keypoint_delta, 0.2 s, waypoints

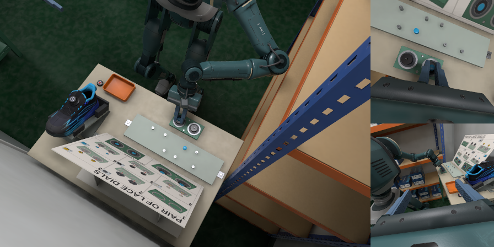R -387 768 748, 81 22 -54, -55 -2 -83, 110. L -8 973 372, -20 85 -49, -93 0 38, 13. Base. Camera 1015, 1 94 34, 100 -1 0

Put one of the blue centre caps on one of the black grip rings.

R500500500 L500497500507502499495502504 B500500500
